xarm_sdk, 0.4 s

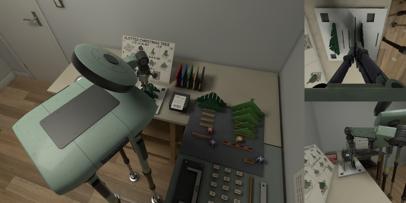R 464 196 126, -2 0 -100, -91 -42 2, 2. Base. Camera -105 -533 1097, 41 49 -77, 70 -71 -9
arm.set_servo_cartesian([464.3, 196.3, 126.4, 179.1, 0.1, -65.0])
arm.set_gripper_position(17)
base.move(0.0, 0.0, 0.0)

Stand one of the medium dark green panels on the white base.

arm.set_servo_cartesian([467.6, 196.9, 119.9, 177.4, 0.7, -64.6])
arm.set_gripper_position(0)
base.move(-0.2, 0.2, 0.0)
